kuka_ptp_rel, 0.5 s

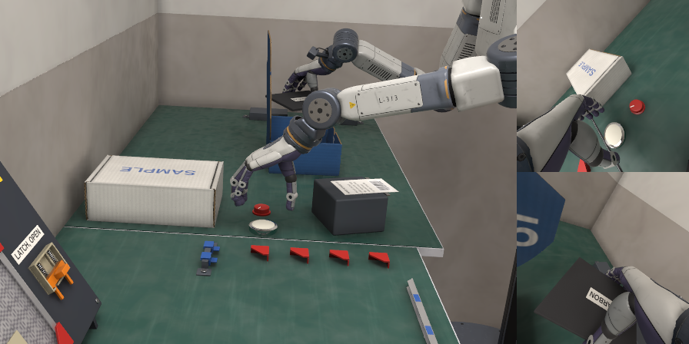R joints 8 17 -6 111 -17 -87 53, 533 -344 96, 14 -6 -99, 66 -73 14, 96, tips 15 -20 119, 22 111 121, 5 110 124, -12 111 119, -28 102 104. L joints 52 58 -71 80 67 -36 9, 616 371 61, 0 0 -100, -97 26 0, 79, tips 15 0 124, 21 -94 125, 4 -93 126, -12 -94 122, -27 -95 107. Torso joints 772. Camera 615 1524 520, 2 -94 -33, -100 -3 5

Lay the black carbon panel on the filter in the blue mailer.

R: PTP_REL {A1 -4.13, A2 1.04, A3 -9.90, A4 9.77, A5 1.72, A6 4.81, A7 -6.69}
R: SET_thumb({thumb_x 0.8, thumb_y -1.1, thumb_z -0.2})
R: SET_ring({ring_x -0.3, ring_y -1.1, ring_z 0.9})
L: PTP_REL {A1 0.00, A2 -0.02, A3 -0.01, A4 0.00, A5 -0.06, A6 -0.01, A7 0.05}
